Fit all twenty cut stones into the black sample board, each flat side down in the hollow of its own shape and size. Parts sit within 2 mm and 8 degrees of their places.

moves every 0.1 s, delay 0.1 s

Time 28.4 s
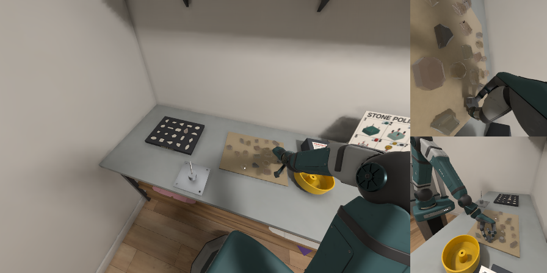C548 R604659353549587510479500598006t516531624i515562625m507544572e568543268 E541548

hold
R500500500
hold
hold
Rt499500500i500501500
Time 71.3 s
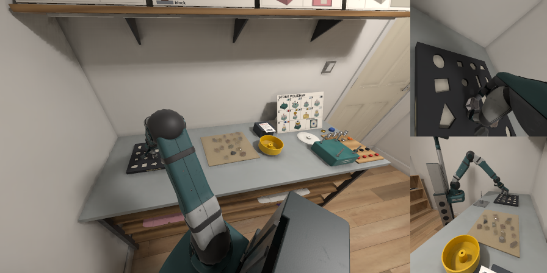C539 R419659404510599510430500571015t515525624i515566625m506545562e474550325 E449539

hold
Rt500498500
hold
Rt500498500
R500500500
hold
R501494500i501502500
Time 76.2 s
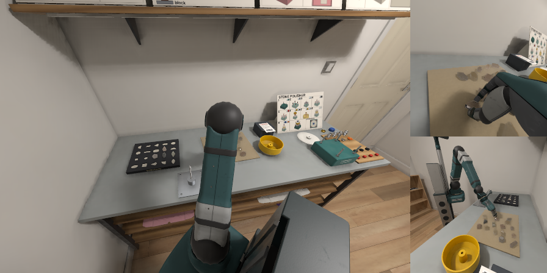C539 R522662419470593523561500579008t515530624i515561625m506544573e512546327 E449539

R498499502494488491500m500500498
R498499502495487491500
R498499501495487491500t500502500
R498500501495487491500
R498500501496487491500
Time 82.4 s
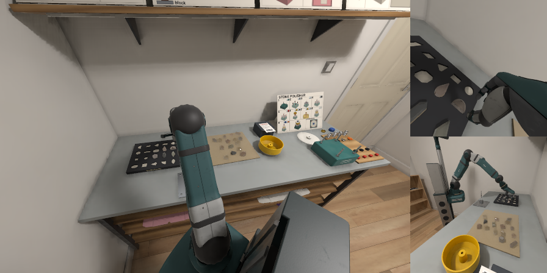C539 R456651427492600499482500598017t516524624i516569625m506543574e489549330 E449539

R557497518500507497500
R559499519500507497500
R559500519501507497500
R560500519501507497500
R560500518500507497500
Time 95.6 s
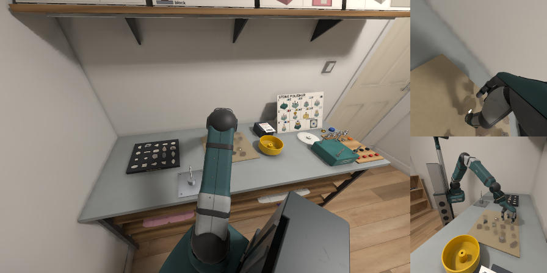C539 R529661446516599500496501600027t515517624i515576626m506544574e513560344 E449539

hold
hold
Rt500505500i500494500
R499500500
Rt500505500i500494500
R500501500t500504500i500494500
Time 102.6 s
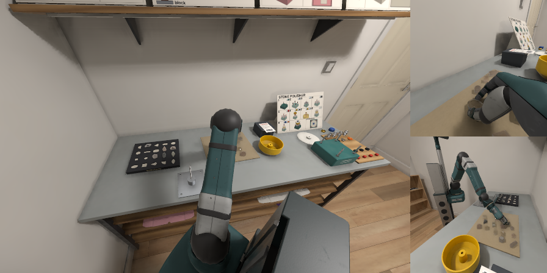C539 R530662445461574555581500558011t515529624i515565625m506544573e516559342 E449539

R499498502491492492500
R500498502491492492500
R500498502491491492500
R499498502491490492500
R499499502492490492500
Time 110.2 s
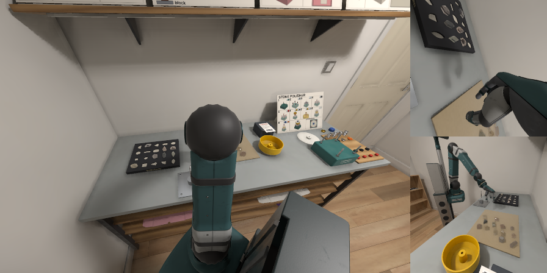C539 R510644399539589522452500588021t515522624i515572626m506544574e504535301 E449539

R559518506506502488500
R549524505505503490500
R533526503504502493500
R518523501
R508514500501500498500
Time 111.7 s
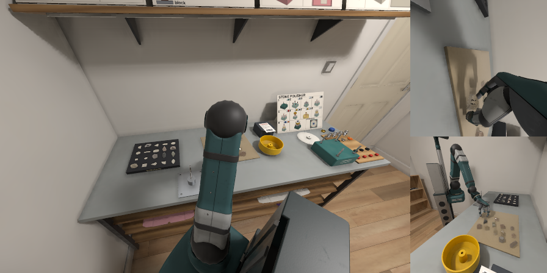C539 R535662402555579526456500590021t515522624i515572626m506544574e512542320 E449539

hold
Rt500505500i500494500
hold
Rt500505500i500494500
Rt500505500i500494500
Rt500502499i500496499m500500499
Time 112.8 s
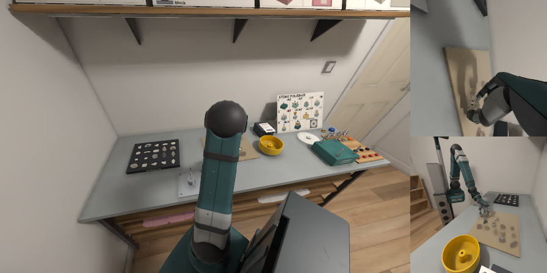C539 R535662402551583522461500592014t515525624i515566625m506544572e512542319 E449539

R501498502495512513500
R502499501496513513500
R502499501497514512500
R502499501498514512500
R502499501499514511500
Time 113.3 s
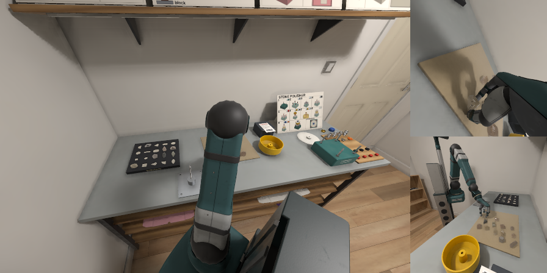C539 R535662402533594505484500599014t515525624i515566625m506544571e513542319 E449539

R502499501499514511500
R501499501499514511500
R501500500500515511500
R502500500501515511500
R502500500502515510500
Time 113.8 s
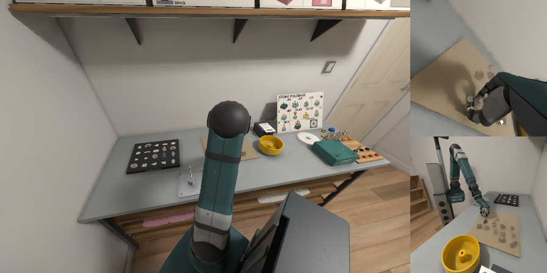C539 R535662402512599498511500599014t515525624i515566625m506544571e514542319 E449539

R502500500502513509500
R501500499501508505500
hold
hold
hold
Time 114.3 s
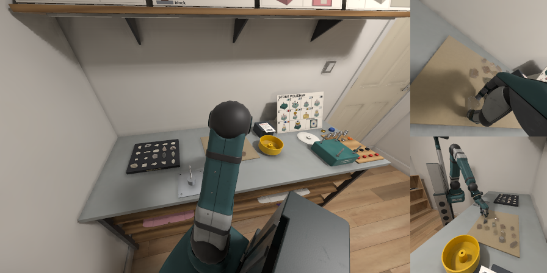C539 R535662402502600499527500596014t515525624i515566625m506544571e514542319 E449539

R500489500500500500500t500506499i501495499m500500499
R496478501500499500500t500507499i501494499m500500497
R479475505500495500500
R461478510500490499500m500500497
R447485513500486499500m500500497
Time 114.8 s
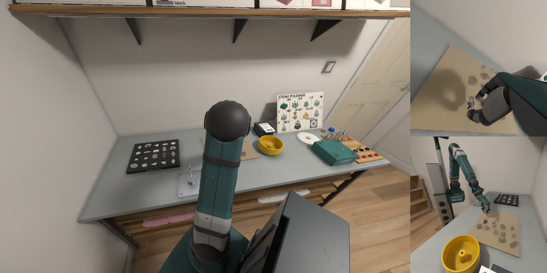C539 R527653404502600500519500598013t515526624i516566625m506544568e510539313 E449539

R439493514500485499500m500500497
R435498516499485500500
R434500516500485500500
R433500515500484499500
R432500515500485499500
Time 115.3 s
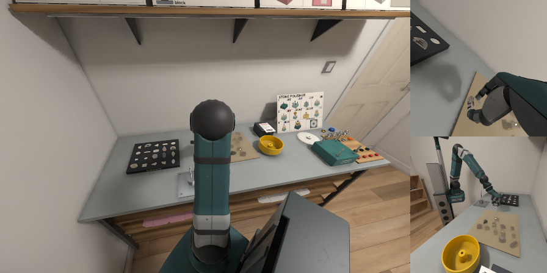C539 R495651413504600500490501600013t515526624i516566625m506544565e502540318 E449539

R432500515500486500500
R432501515501486500500
R432501515501486500500
R433501515501487500500
R433500514501488500500
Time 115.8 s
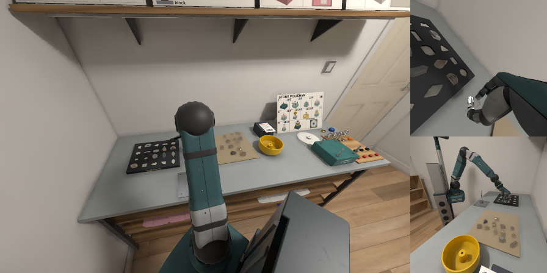C539 R464651421506600501467501595013t515526624i516566625m506544565e493545324 E449539

R433500514501488500500
R434501514501489500500
R434502514501490500500
R438503513501490500500
R445506512501492500500
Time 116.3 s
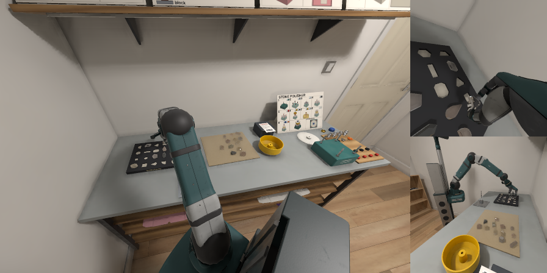C539 R427651430507600504447501585013t515526624i516566625m506544565e476557336 E449539

R461511508501495500500
R476515504501497500500
R489512501
R496507501
hold
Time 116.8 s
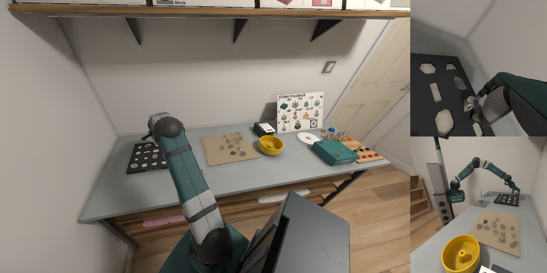C539 R415657433507600504442500582013t515526624i516566625m506544565e470565340 E449539

R500501500500500500500
hold
hold
R500502499
R500504499500501501500
R500504500
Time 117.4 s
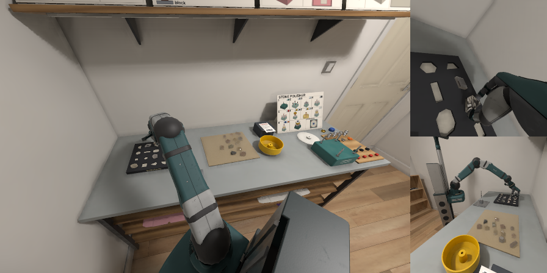C539 R415658432506600504443500582013t515526624i516566625m506544565e470565340 E449539

R500503500500500500500
R500503500
R500503500
Rt501506499m500501499
hold
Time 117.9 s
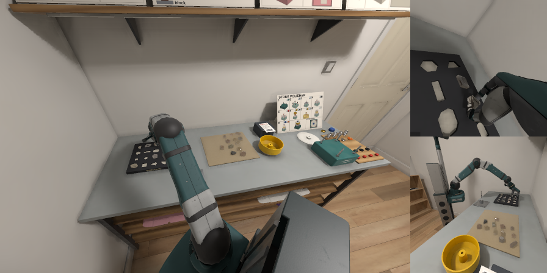C539 R415659433506600504443500582013t515526624i516566625m506544565e470565341 E449539

hold
R500500500t500503499i500497499
Rt499500500i500499500m500499501
R500501500t500498500i500502500
Rt500497500i500504500
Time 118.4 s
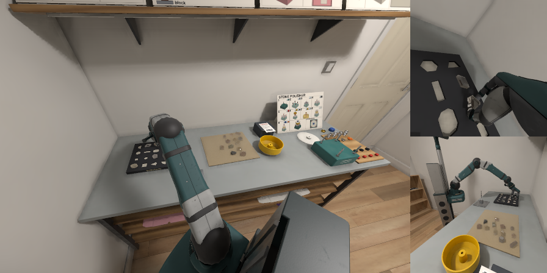C539 R415659433506600504443500582015t515525624i515567626m506544565e470566341 E449539

R500500500t500497500
hold
Rt500499500
Rt500501500
Rt500501500
R500499500
R501494500
R502485500i500501500m500500502
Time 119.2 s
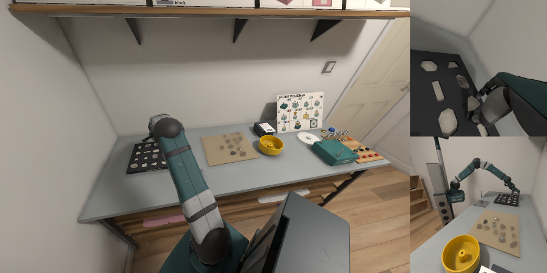C539 R415659433506600504443500582018t515523624i515570625m506544565e470565340 E449539

R513481501499504501500m500500505
R530482503498510503500t500499500m500500506
R546487505497515505500m500500506
R556493506497518506500m500500502
R560497506497520506500m500500502
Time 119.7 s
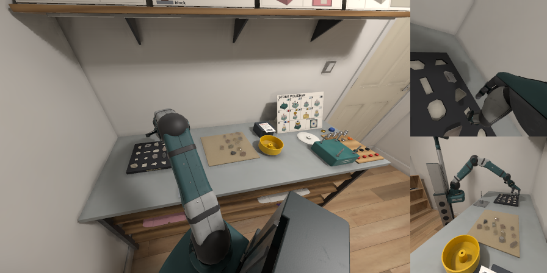C539 R429651434501600501457500590019t515523624i515571625m506544572e479557337 E449539

R562499506497520507500m500500502
R563500506498520507500
R563500506498520507500
R564501506499521507500
R564501506500521507500
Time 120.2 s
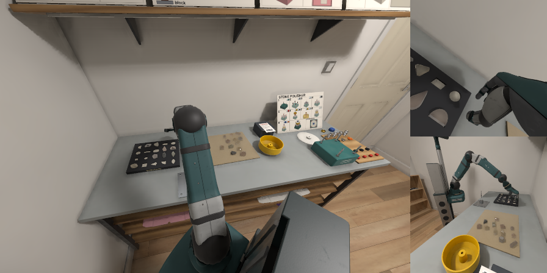C539 R462650436487599499494500600019t515523624i515571625m506543574e492552335 E449539

R564500505500520507500
R564500505501520506500
R564500505502520506500
R564501505502520507500
R564500505502520506500
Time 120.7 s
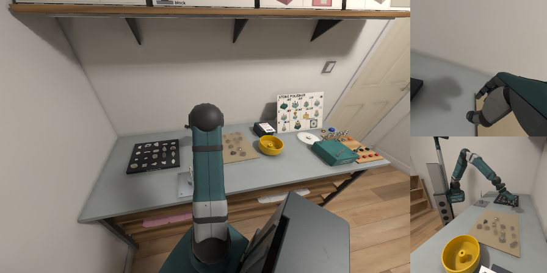C539 R494651439475596509533500595019t515523624i515571625m506543574e504550334 E449539

R564501504503519506500
R563501503504518506500
R563502503504518506500
R560503503504517505500
R555506503504515504500
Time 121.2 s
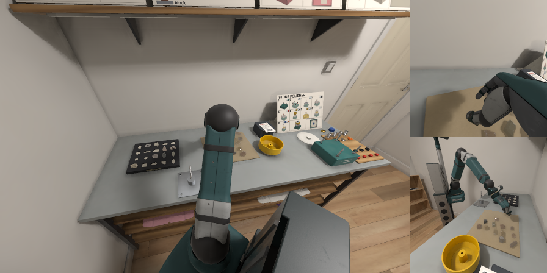C539 R524651441469592523561500579019t515523624i515571625m506543574e512551334 E449539

R544509502504512503500
R529514501503507502500
R516512500501504500500
R507506500500501500500
hold
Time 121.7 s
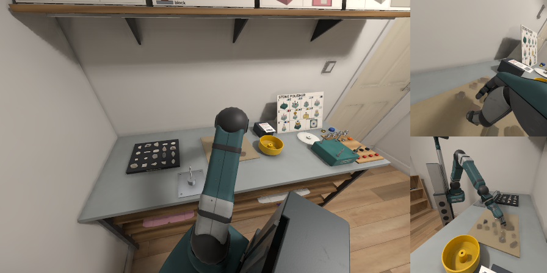C539 R543656442469589533575501567019t515523624i515571625m506543574e520555338 E449539

hold
hold
R500506499
R500512499
R500514500
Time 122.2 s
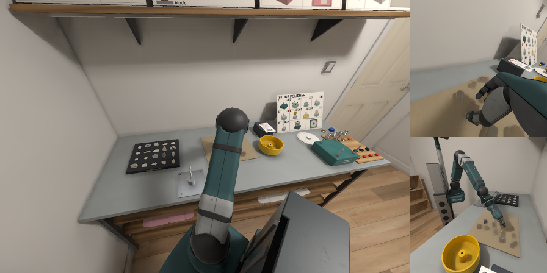C539 R544659442470589534575500567019t515523624i515571625m506543574e520557339 E449539

R500511500
R500506500
hold
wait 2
Rt500505500i500495500
R500501500
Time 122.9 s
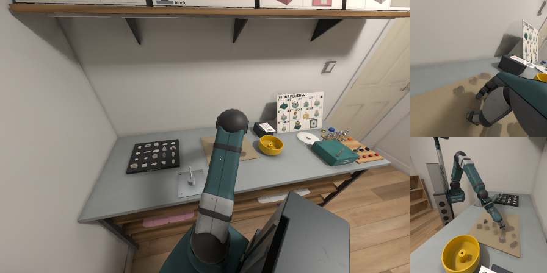C539 R544662442470589534575500567019t515523624i515571625m506543574e521558340 E449539

Ri500495500
R500499500t500504500i500495500
R499489499t500499500i500499500
R496479498500499500500t500504499i500495499m500500499
R482476492500497500500t501507498i501492498m500500497
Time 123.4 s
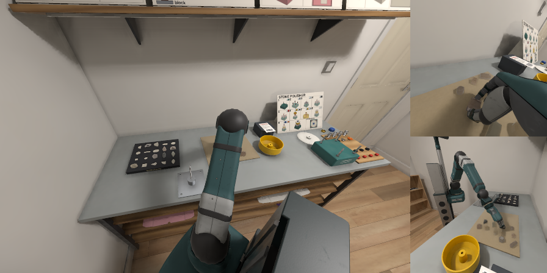C539 R543659442470589534575500567013t515526625i515567626m506543574e520556338 E449539

R466478486500494500500t501508498
R452484481500492500500t501509498i501492498m500500497
R445492478499491500500m500500497
R442497478499489500500m500500497
R440499477499489500500m500500497
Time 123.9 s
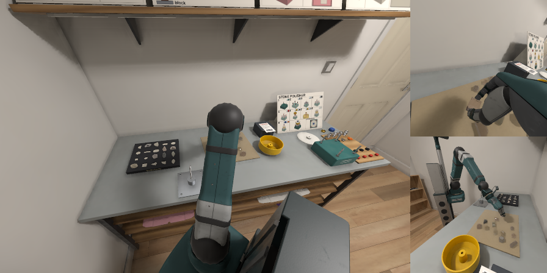C539 R525651434467589530567500574011t515528624i515565626m507544570e512548330 E449539

R440500477500488500500
R439500477500488500500m500500497
R438501477499488500500
R438500477499487500500
R438500477499487500500m500501497
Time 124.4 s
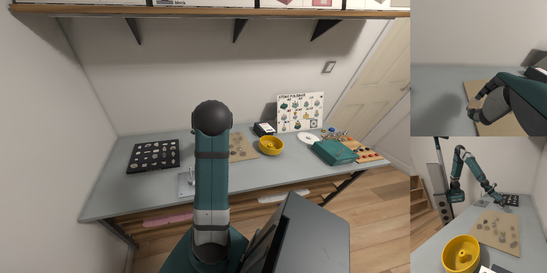C539 R494651422462590522549500587011t515528624i515565626m507544566e503542322 E449539

R439500476499487500500
R438500476500486500500
R438500477500486500500
R438500477500486500500
R437499476500486500500
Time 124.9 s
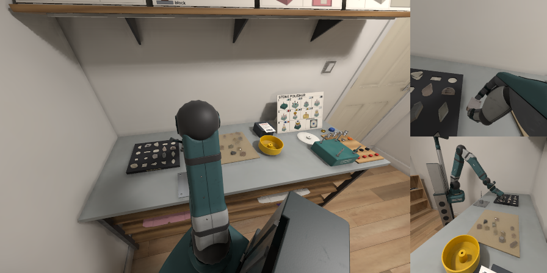C539 R459651408459590510524500597012t515528624i515565626m507545563e493540316 E449539

R437499475500486500500
R437500475499486500500
R438500476499486500500
R438501476500486500500
R442503477500487500500
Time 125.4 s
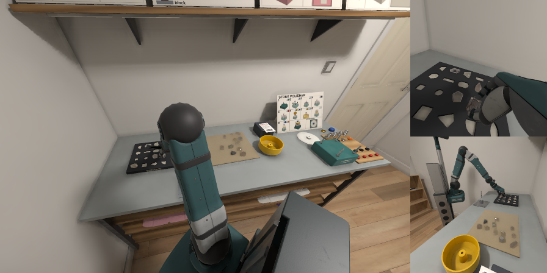C539 R428651396458591499498500600012t515528624i515565626m507545563e483541314 E449539

R449505479500489501500
R463510484500493501500
R477512490500496501500
R488511495
R495507498500499500500
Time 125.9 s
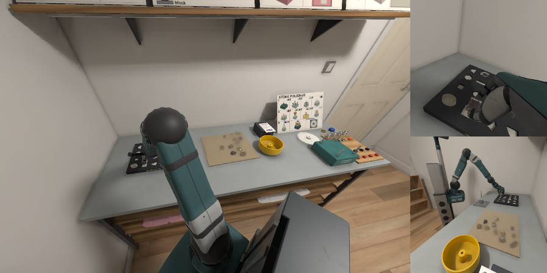C539 R408655388459591493484500599012t515528624i515565626m507545563e475545317 E449539

hold
hold
hold
R500502500500501501500
R500505499
R500505499
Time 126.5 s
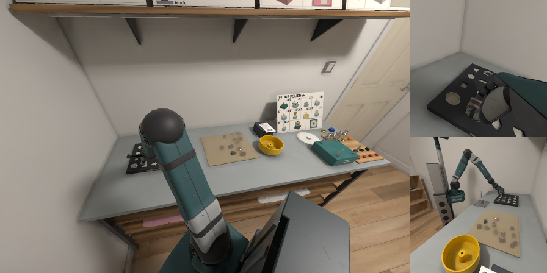C539 R408657388458591493484500599012t515528624i515565626m507545563e475546318 E449539

R500504500
R500504500
R500504500
hold
hold
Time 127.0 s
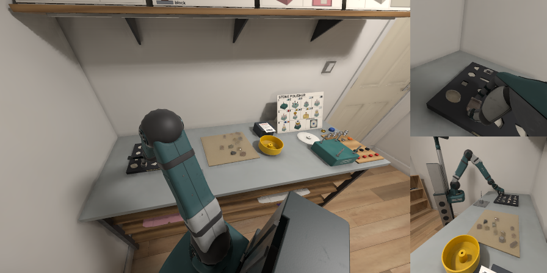C539 R408659387458590493484500599012t515528624i515565625m507545563e474546318 E449539

Rt500507499i501492498
hold
Rt500506499i501494499
Rt500502499i500498499
Rt500499500i500501500
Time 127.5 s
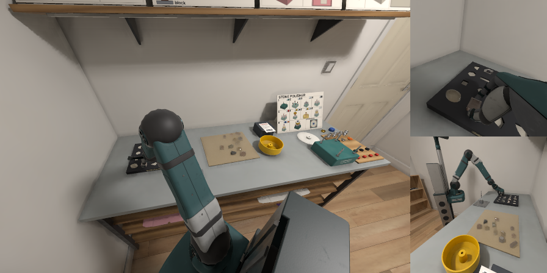C539 R408659387458591493484500599012t515528624i515565626m507545563e474546318 E449539

R500501500t500497500i500503500
hold
hold
Rt500498500
Rt500498500
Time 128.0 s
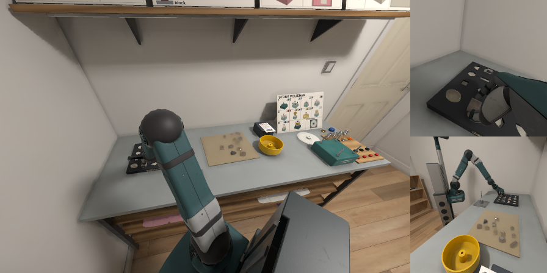C539 R408659387458590493484500599016t515525624i515568626m507545563e474547319 E449539

Rt500498500
R500500500t500498500i500501500
R501498500t500498500
R502490501
R506481503500501500500t500501500m500499504
R520480511500503498500m500499506
R536484519500505497500m500500507
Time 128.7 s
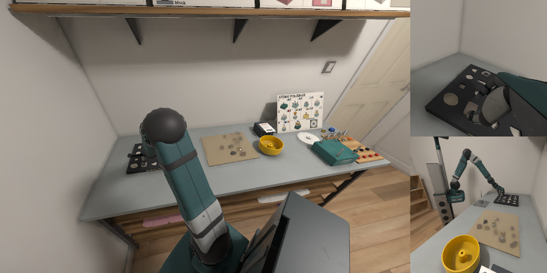C539 R412653390459591494486500599017t515524624i515569626m507544566e478544316 E449539

R547490525501506496500m500500506
R552495529501507495500m500500505
R555499530500507494500
R556500531500507494500
R557500531500508495500m499500502
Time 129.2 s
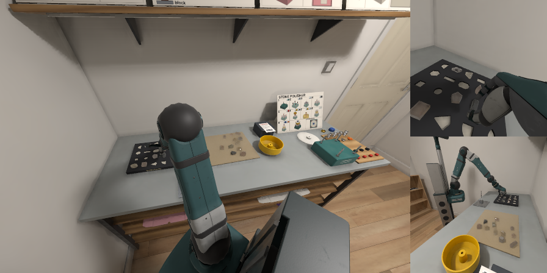C539 R439651404467594499499500600017t515525624i515569626m507543573e487542317 E449539

R558500531500507495500
R558500531500507494500
R558500531500506494500
R558500531500506494500
R558500531500506494500
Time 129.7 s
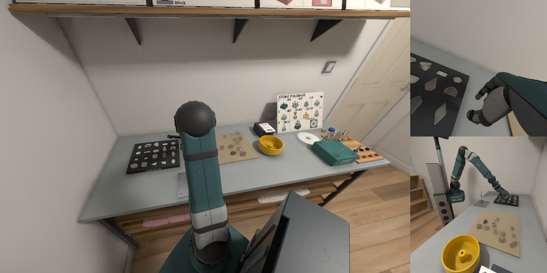C539 R469651420476597502511500599016t515525624i515569626m506543574e495544323 E449539

R558500531500505495500
R558500531500505494500
R558500530499504494500
R558500530499504495500
R557500530499504495500
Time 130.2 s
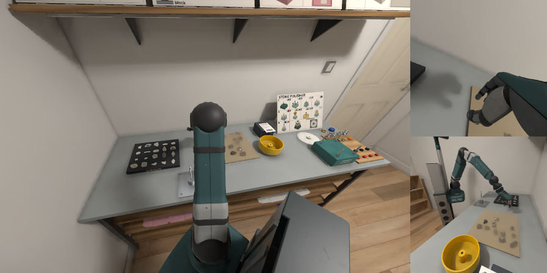C539 R496651434485599502519501598016t515525624i515569626m506543574e502548331 E449539

R557500530500503495500
R557501530500502494500
R556502529499501494500
R553504528499501495500
R547507524500501496500
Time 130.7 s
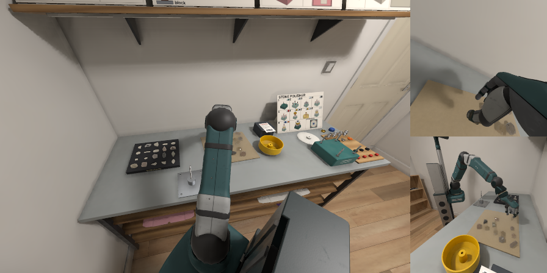C539 R529651452496600500523501597016t515525624i515569626m506543574e514561344 E449539

R533511516501501497500
R519513510501500498500
R509509504
R503504501
hold
